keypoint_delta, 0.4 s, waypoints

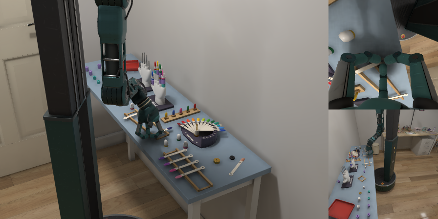R -74 1074 1599, 0 100 0, -93 0 38, 11, tips 0 -15 137, 10 6 136, -13 7 137. Base. Camera 1870, 0 50 86, 100 1 0

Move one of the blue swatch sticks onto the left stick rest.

R500507499504500499496500503t500499500i501500500m499500500 B500500500
